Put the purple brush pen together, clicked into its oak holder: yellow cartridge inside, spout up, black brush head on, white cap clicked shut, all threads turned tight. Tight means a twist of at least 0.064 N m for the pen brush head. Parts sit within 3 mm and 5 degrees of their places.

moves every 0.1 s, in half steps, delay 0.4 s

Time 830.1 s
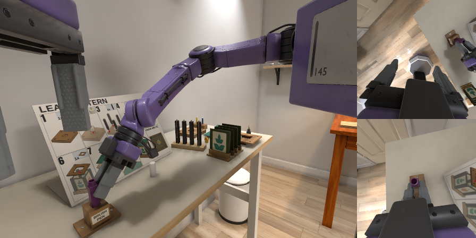C513 R451565344455576453428500569017e524486427 L471515291500600500498500600094e544428268

R500510500
R500502500
hold
R500500500502500500523
R502502502502500500500
R500498500
hold
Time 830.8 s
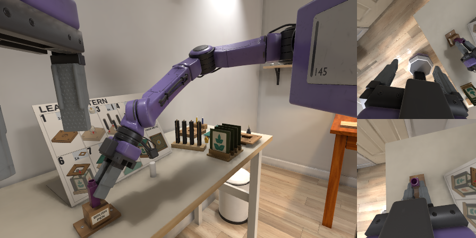C513 R451565344455576453428500569017e524486427 L471515291500600500498500600094e544428268

R500494500
R505478505
R513454513
R520428524500498500500e520464543
R527412537502494498500e528458555
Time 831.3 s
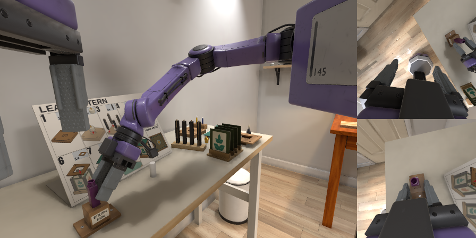C513 R451565344456577453428500569040e524485427 L470515291500600500498500600094e544428268

R535408566505490495500e543458573
R544412597508486492497e563460593
R554426623510482492500e580472603
R561438638510480492500e590484601
R565452646512478489500e594494592
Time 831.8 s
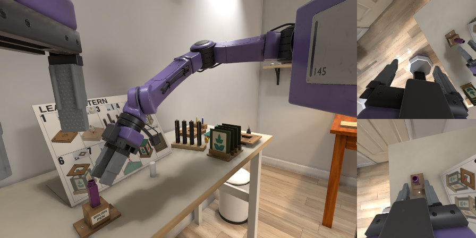C513 R453555348456577453427500568040e527480433 L470515291500600500498500600094e544428268

R566462649512478489500e598500583
R566470651512476489500e600508574
R564474654514476491500
R565480656514476491500
R565484656516476490500
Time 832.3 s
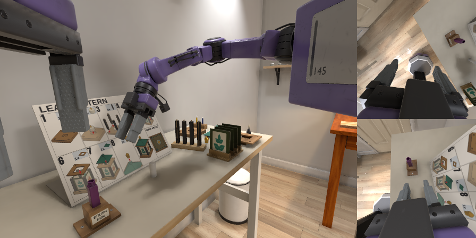C513 R464540372465582454420499560037e543474452 L470515291500600500498500600094e544428268

R567486657516476490500
R567490657516474490497
R567494657517474492500
R566496660517474492500
R566498660517476492500
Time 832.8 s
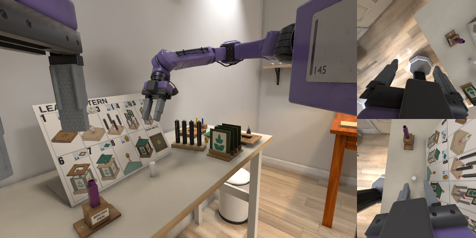C513 R477534404477588458411499546037e563476466 L470515291500600500498500600094e544427268

R566500660519476492500
R566504660519474494500
R564506660519474494500
R564508662520474496500
R564510662520476496500
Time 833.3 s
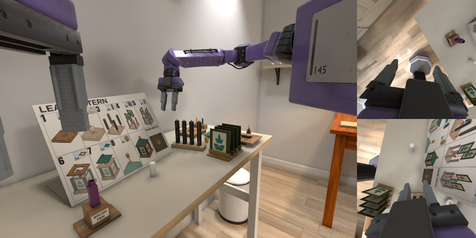C513 R491533436489593465404499529034e580479470 L470515291500600500498500600094e544427268

R566514662518476498500
R564518660518476498500
R564522660518478498500
R564526660518478498500
R563530658518478500500
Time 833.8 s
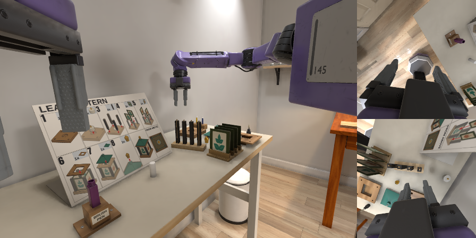C513 R504534469497597476401499511034e589483471 L470515291500600500498500600094e544427268

R563536656516478500500
R563544654516480500500
R559552649516480500500
R551562628516482500500
R541566604515486501500
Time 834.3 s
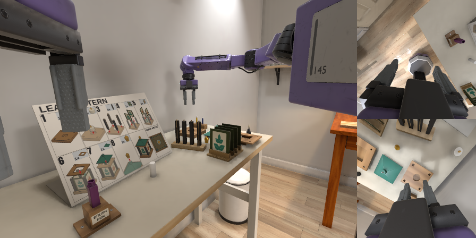C513 R517538502500599487400499495034e592484471 L470515291500600500498500600094e544427268

R526560572513490501500
R516548546509492502500
R507530523
R505516511504498501500
hold
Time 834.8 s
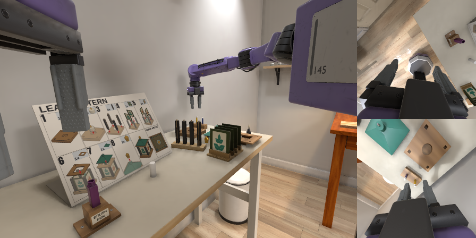C513 R528549530501600496402500482034e584482471 L470515291500600500498500600094e544427268

hold
hold
R494512501
R489524505
R489534505
